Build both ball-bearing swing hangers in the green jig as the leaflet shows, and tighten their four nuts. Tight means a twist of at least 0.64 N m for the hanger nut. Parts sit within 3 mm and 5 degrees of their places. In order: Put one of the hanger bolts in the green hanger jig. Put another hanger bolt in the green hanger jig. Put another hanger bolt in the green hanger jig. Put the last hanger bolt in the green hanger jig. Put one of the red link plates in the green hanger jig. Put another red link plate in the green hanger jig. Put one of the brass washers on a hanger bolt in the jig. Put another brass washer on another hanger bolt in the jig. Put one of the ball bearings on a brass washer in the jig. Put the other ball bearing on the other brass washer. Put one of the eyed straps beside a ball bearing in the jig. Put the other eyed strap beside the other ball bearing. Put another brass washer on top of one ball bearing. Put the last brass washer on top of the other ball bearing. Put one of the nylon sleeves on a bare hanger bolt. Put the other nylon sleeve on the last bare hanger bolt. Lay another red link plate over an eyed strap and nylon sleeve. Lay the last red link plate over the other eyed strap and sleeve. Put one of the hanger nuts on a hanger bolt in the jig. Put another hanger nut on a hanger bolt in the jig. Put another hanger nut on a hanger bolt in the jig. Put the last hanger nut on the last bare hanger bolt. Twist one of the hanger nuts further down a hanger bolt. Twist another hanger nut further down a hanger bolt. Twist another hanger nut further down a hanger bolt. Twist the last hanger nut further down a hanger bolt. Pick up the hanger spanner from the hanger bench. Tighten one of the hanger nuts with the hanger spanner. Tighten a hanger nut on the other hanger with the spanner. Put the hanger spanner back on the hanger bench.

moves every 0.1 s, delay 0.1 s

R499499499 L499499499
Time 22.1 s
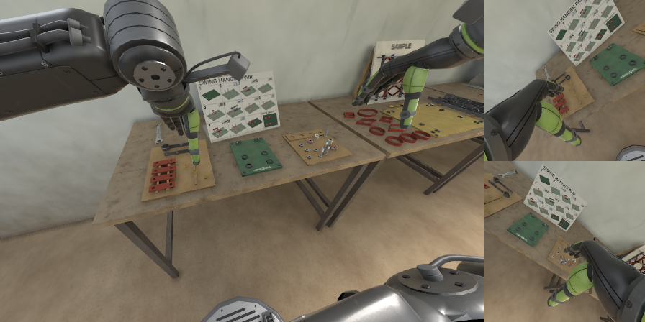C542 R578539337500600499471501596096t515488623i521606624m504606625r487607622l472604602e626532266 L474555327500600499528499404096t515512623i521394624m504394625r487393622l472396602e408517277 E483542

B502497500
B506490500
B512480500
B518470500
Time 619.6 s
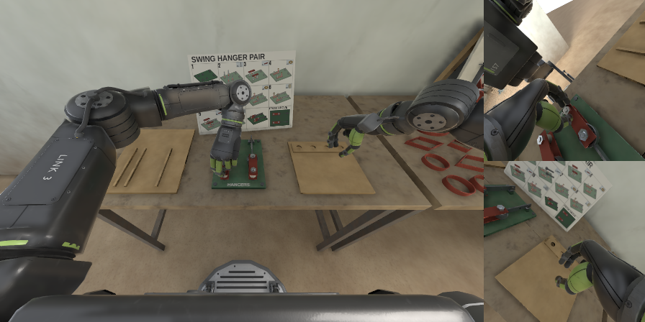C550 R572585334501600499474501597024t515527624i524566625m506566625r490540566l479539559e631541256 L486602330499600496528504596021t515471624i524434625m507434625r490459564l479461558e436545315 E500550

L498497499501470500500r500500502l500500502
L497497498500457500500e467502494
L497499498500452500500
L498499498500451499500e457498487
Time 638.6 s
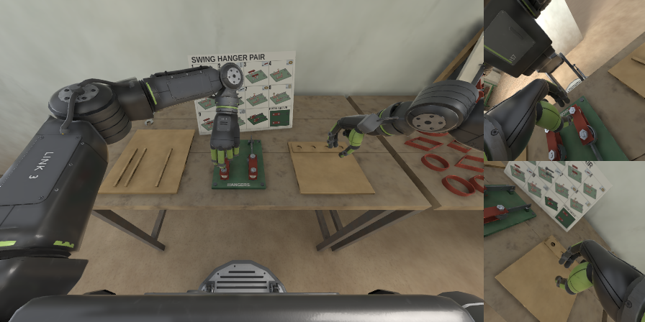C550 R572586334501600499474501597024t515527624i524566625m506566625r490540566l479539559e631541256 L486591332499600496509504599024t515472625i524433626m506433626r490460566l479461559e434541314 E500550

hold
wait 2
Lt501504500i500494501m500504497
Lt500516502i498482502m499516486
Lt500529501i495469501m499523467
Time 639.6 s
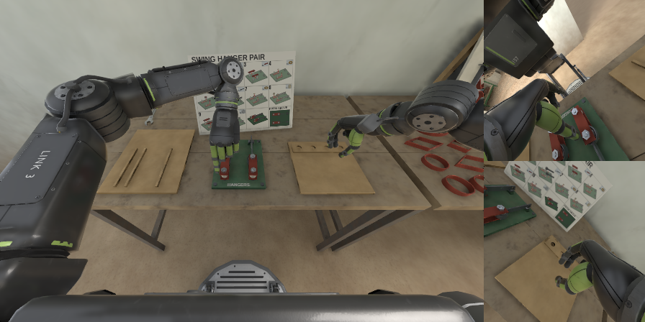C550 R572586334501600499474501597024t515527624i524566625m506566625r490540566l479539559e631541256 L486591332499600496509504599068t515511623i517398625m506456578r490460566l479461559e434541314 E500550

Lm500500497
hold
hold
hold
R507499499 L490494500500496500500t500485502i500514502
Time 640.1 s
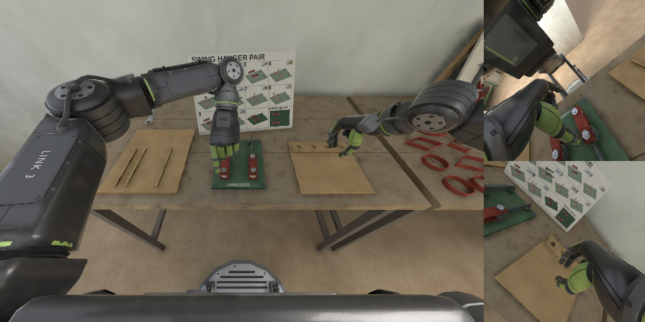C550 R572586334501600499474501597024t515527624i524566625m506566625r490540566l479539559e631541256 L486591332499600496509504599072t515512623i515394624m506456575r490460566l479461559e434541314 E500550

R515499499 L479489502500490500500t500483500i500517500
R517498499 L466491504500483500500t500484497i500515497e466494491
R514498499 L456496505500478500500t500489491i500512488e457496487
R507499499 L450499506500475500500t500488484i500511484e453500483
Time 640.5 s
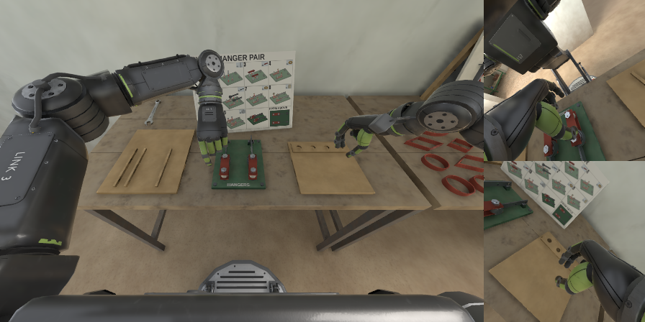C550 R579586334501600499474501597024t515527624i524566625m506566625r490540566l479539559e632543251 L470588334500600496481504598040t516491619i515417618m506456575r490460566l479461559e419539310 E500550

L448499507500474500500t500491486i501510486e455503481
L449500507500475500500t501489490i502510493e458503478
L449500507500475500500t501489496i501509498e462502477
L450501506500474500500t500494498i500505498m500500499r500500499l500500499e465503476
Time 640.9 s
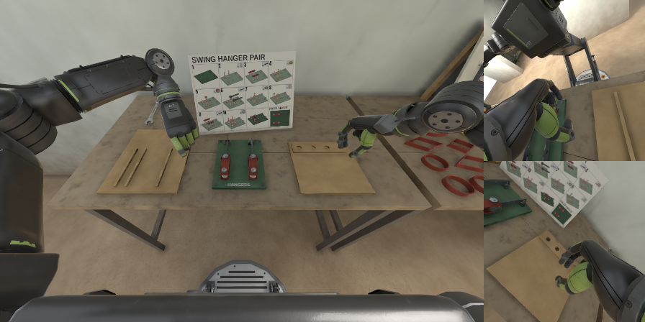C550 R579586334501600499474501597024t515527624i524566625m506566625r490540566l479539559e633544251 L451588337501600496449504586022t517480607i517428608m506456575r490460566l479461559e401540301 E500550

L449502506500474501500t500498500i500504500r499500500l500500501e468504475
L449503507500474501500l500500501e472504475
L450503507500474500500t500500501i500501501r500500501l500500501e476505478
L450504507500474500500t500498500i500501500e478505476
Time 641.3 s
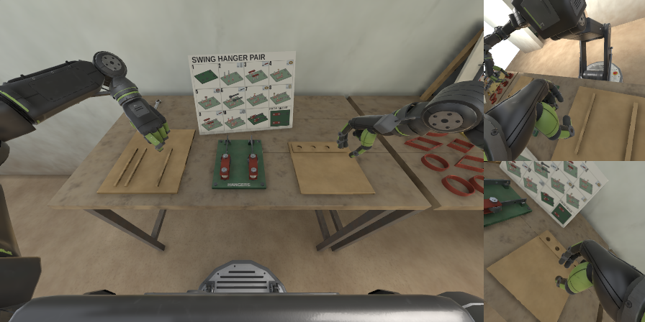C550 R580586334501600499474501597024t515527624i524566625m506566625r490540566l479539559e633544251 L429590341502600496420504559018t517477607i517431608m506456574r490460566l479461560e388542290 E500550

L450506507501474501500t501490497i502510496m500500498r500500498l500500498e481505479
L450506506501475501500t500499500i500501500m500500501r500500499l501500500e484504482
L450506507500475501500t501500500i500498501m500500501
L451507507500475501500t500503501r500500501l500500501
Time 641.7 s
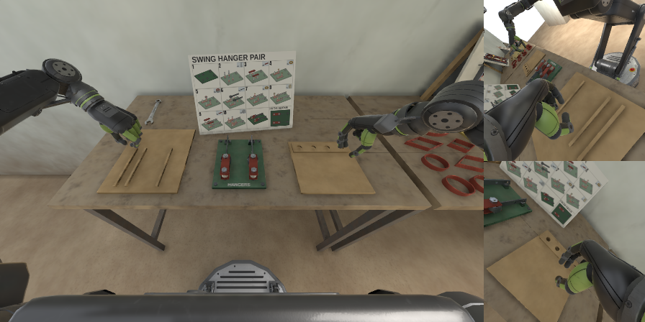C550 R580586334501600499474501597024t515527624i524566625m506566625r490540566l479539559e633543251 L405593345503600498402503519014t517474606i517433607m506456574r490460565l479461560e381544282 E500550

L452508507501475501500
L452508507501474501500
L452508506501475501500
L452510507501475501500e498502496
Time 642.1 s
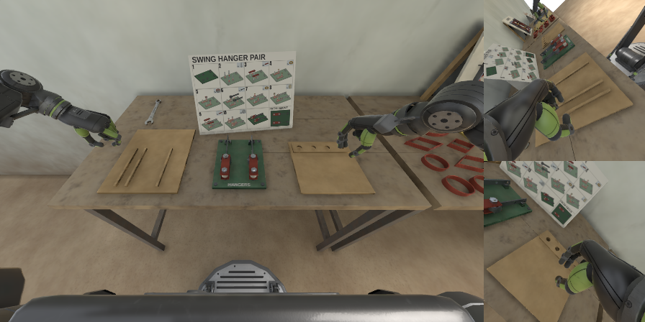C550 R580586334501600499474501597024t515527624i524566625m506566625r490540566l479539559e633543251 L383597349502600499402502481015t517474606i517431608m506456574r490460566l478461560e378547277 E500550

L453510507501475501500
L458509507501478501500
L466509505500482501500
L479511503500489501500
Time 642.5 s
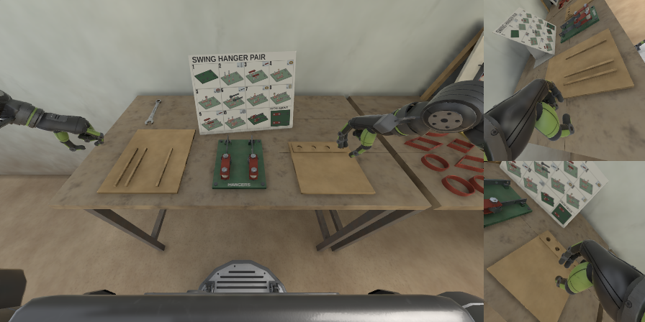C550 R580586334501600499474501597024t515527624i524566625m506566625r490540566l479539559e633543251 L366602352502600500412501452015t517474606i517431608m506456574r490460566l478461560e379549279 E500550

L490513502501494501500
L497508501
L499502499
hold
